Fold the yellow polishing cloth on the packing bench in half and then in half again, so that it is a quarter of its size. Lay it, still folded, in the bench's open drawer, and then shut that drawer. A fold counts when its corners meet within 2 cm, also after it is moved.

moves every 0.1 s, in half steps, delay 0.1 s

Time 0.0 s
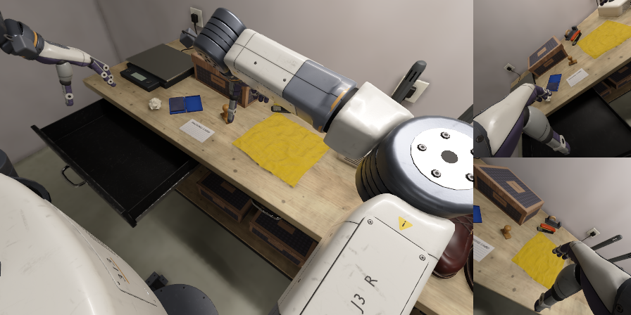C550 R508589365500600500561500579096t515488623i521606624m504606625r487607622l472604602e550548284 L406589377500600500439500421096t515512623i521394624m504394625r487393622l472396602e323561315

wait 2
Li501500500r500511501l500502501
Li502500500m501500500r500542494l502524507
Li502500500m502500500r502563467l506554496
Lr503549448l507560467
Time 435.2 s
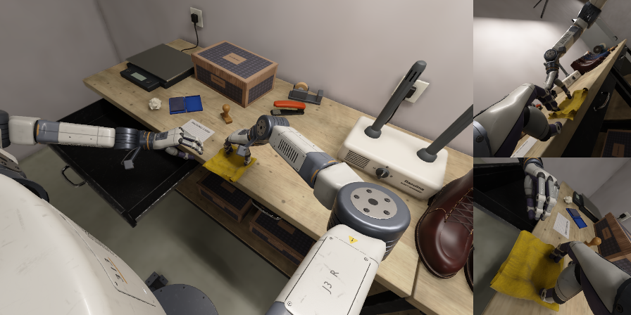C550 R506650374500600501428499569064t514507624i524587625m506586625r490540566l478539560e553582285 L469644372574567503433574497031t515476624i524430625m506430625r490460566l479461560e346599350

hold
R498508498m500501500
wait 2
R498506498t502500501 L511502498
L521504494
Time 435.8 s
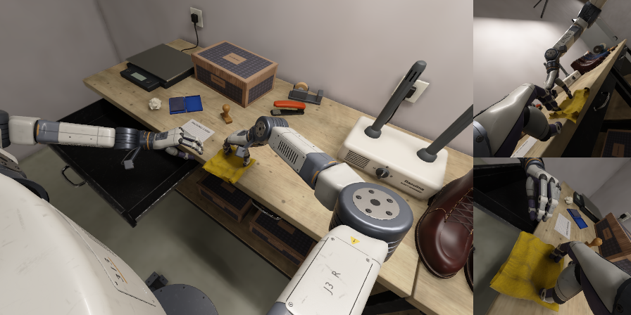C550 R505650373500600501428499569064t515507624i524587625m506586625r490540566l478539560e553582285 L469644372574567503433574497031t515476624i524430625m506430625r490460566l479461560e346599350

L530508489
Rm501501501 L533512488
L529516487
Rt501501500i500497500m500498500 L522518490
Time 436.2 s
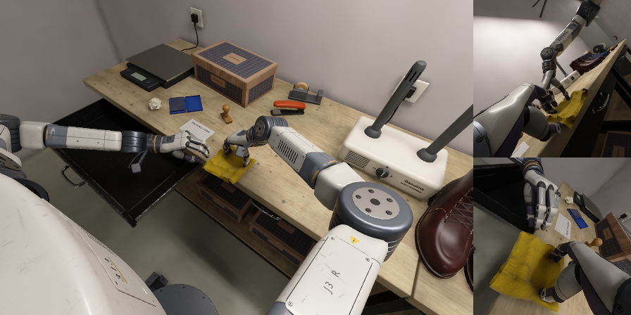C550 R505650373500600500428500569064t515507625i524587625m506587625r490540566l478539560e553582285 L476646369574567503433574497031t515476624i524430625m506430625r490460566l479461560e349604351

Rt500506499i499495500m500496499r500500498l501500498 L514520492
Rt500512499i499493500m500493499r500500497 L509520496
Rt501510499r500500497l501500497 L509516497
Ri500495500m500495500r500500497 L511512496
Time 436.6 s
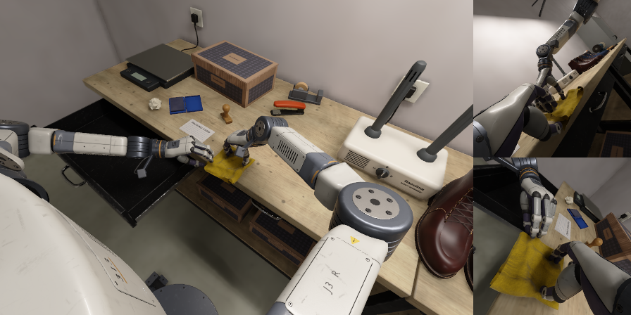C550 R505650373500600500428500569053t515513624i523581625m506581625r490540564l479539558e553582285 L478650368574567503433574497031t515476624i524430625m506430625r490460566l479461560e352609350

Rt500503500i500495500m500496500r500500497l500500498 L513508494
Rt500501500l500500498 L516504491
Rr500501499l500501499 L519500487
L519498485
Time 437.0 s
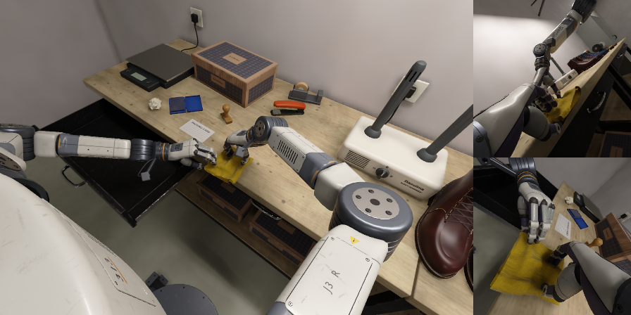C550 R505650373500600500428500569046t515516624i523577625m506577624r490540561l479539555e553582285 L481652366574567503433574497031t515476624i524430625m506430625r490460566l479461560e354612350

Rr500501501l500500501 L517498487
Rt500500501r500500502l500500502 L512496490
Rr500500502 L508494491
Rm500499501r500500502 L505492495
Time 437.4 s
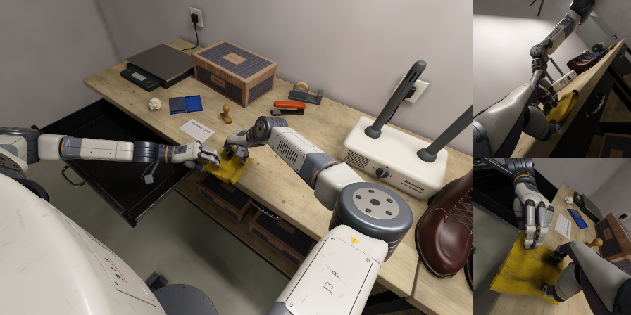C550 R505650373500600500428500569046t515516624i523577625m506577624r490541562l478540556e553582285 L484651363574567503433574497031t515476624i524430625m506430625r490460566l479461560e355615350

Rl501500501
Ri501499500r500500501
Ri501498500m500499500r500500501l500499501
L500500500
Rl500500501
Rt500501500r500500501
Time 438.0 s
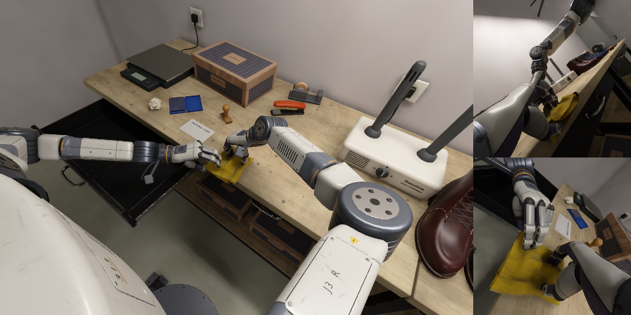C550 R505650373500600500428500569044t515516625i524575625m506576625r490541564l479539558e553582285 L485650363574567503433574497031t515476624i524430625m506430625r490460566l479461560e355615350

hold
Rt500498500i500503500m500502500
Rt500494500i500508500m500507500r500499501l500500501
Rt500492500i500510500m500510500
Rt500491500i500509500m500509500
Rt500493500i500506500m500507500
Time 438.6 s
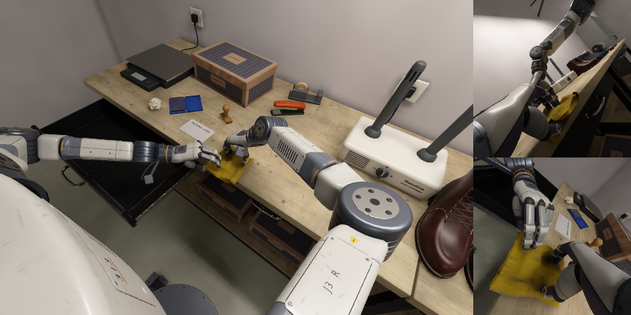C550 R505650373500600500428500569056t515511625i524583625m506583625r490540566l479539559e553582285 L485650363574567503433574497031t515476624i524430625m506430625r490460566l479461560e355615350

Rt500494499i499504500
Rm500503500
Rt501497500m500502501
R500504500
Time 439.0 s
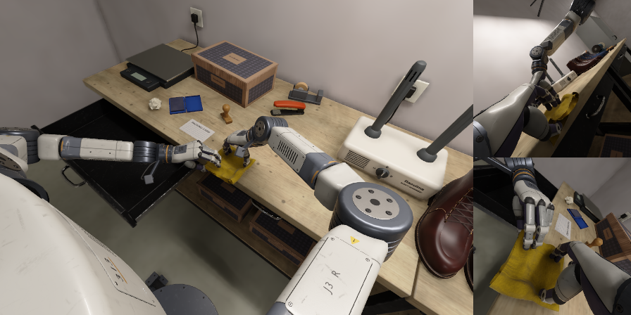C550 R505650373500600500428500569067t514506624i523588625m506587625r490540566l479539559e553582285 L485650363574567503433574497031t515476624i524430625m506430625r490460566l479461560e355615350

Rt501499500
Rt500502500i500499500m500501500
Rt500509500i500496500m500497500r500500499l500500499
Rt501515500i500493500m500494499r500500497l500500497
Rt501514499i500493500m500493499l501500497
Rt500508500i500495500m500494500r500500497
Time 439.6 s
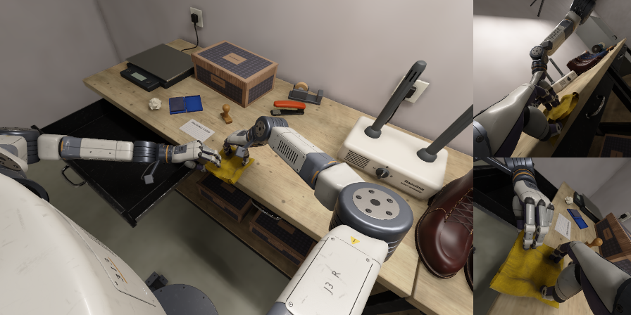C550 R505650373500600500428500569053t515514624i523583625m506583624r491540564l478539557e553582285 L485650363574567503433574497031t515476624i524430625m506430625r490460566l479461560e355615350

Ri500496500m500496501r500500497l501501498
Ri500496500l500500498
Rt500501500m500498500r499501498l500501498
Rm500498500
Ri500498500r500501501l500500501
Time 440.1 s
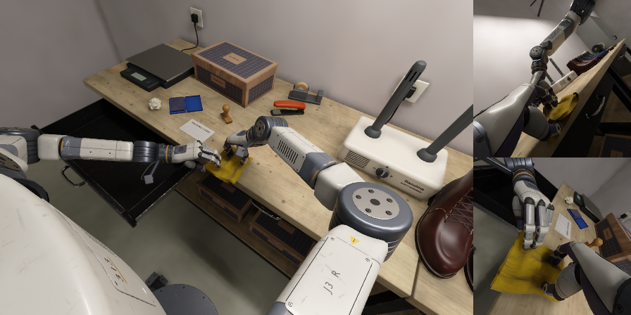C550 R505650373500600500428500569044t515519624i523578625m506577625r490540560l479541554e553582285 L485650363574567503433574497031t515476624i524430625m506430625r490460566l479461560e355615350

Rt499500500r500500502l500499502
Rl500500502
R500504500t500497500i500502500m500503500r500500502l500500502
R500502500t500491500i501507500m500508500r500500502
Rt500488500i501510500m500511500r500500502l500500502
Rt500489500i500509500m500509500r500500502
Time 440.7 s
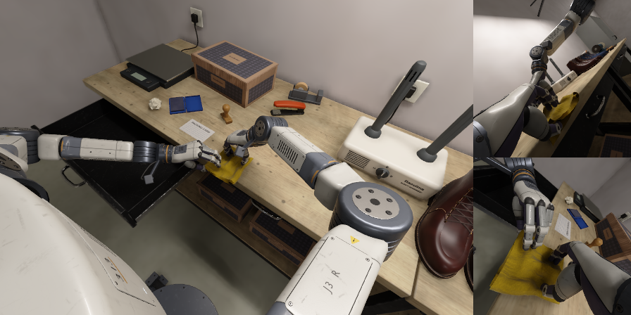C550 R505650373500600500428500569053t515514624i524581625m506581625r490540563l478540557e553582285 L485650363574567503433574497031t515476624i524430625m506430625r490460566l479461560e355615350

Rt500492500i500507500m500507500r500500502
Rt500494500r500500502
Ri500503500m500503501l501499501
hold
Rt500501500i500501500
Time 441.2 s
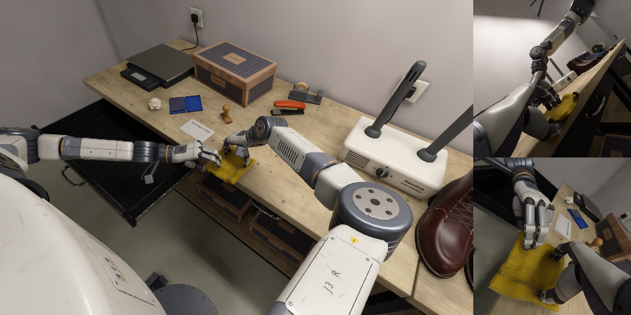C550 R505650373500600500428500569072t515503624i524590625m506589625r490540566l479539559e553582285 L485650363574567503433574497031t515476624i524430625m506430625r490460566l479461560e355615350

Rt500509500i500495500m500497500r500500499l500500499
Rt501517500i499491500m500492499r500500497l500500497
Rt501522499i499489500m500489499
Rt501514499i500492500m500491499r500500497l501501497
Ri500493500m500493500r500500497
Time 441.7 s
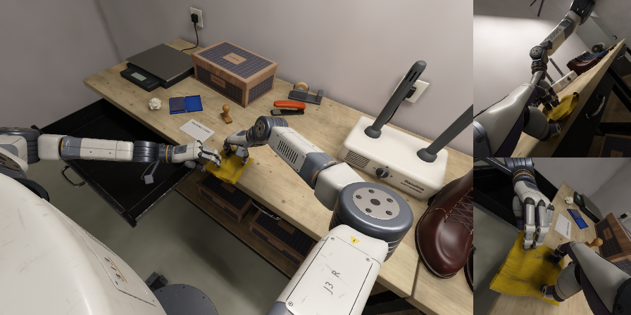C550 R505650373500600500428500569049t515518624i523582625m506582625r490540564l479539557e553582285 L485650363574567503433574497031t515476624i524430625m506430625r490460566l479461560e355615350

Rt500503499i500493499m500494500r500500497l501501498
Rt500501500r500500497l500500498
Rm500497500r500500497l500500498
Ri500498500r500501498l500501498
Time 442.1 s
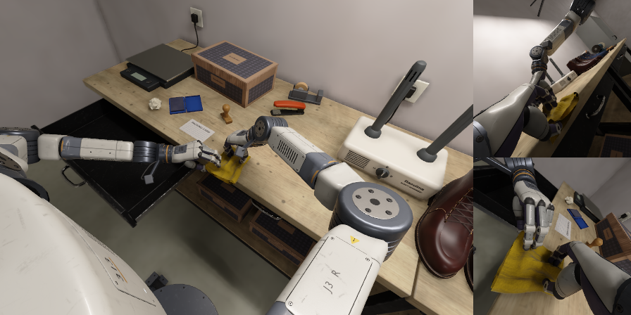C550 R505650373500600500428500569033t516525623i523574625m506574624r490540560l479540554e553582285 L485650363574567503433574497031t515476624i524430625m506430625r490460566l479461560e355615350

Rl500501500
Rt499499500r499501501l500500501
R502498500r499500502l500499502
R502492500t499498501m500500501r500500503l500499502
R500484500l501499502
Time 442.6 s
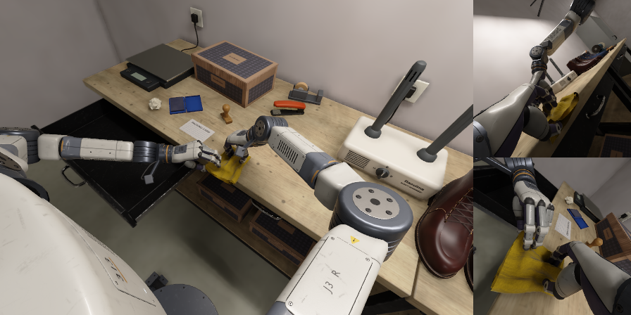C550 R505650373500600500428500569033t515524624i523572625m506572624r490541560l478541554e553582285 L485650363574567503433574497031t515476624i524430625m506430625r490460566l479461560e355615350

R498478500r500500502l501499502
R500476500m500499500r500500502l500499502
R500476500t500493500i501506501m500506500r500499504l500499504e502480500
R500480500t500482500i501516501m500516500r500499503l500499502
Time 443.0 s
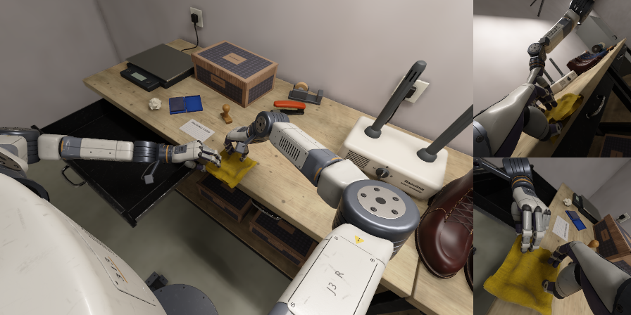C550 R505646373500600500428500569034t515523625i523572625m506572625r490541563l479539557e554580285 L485650363574567503433574497031t515476624i524430625m506430625r490460566l479461560e355615350

R500488500t500484500r500500502l500500502
hold
hold
R500498500
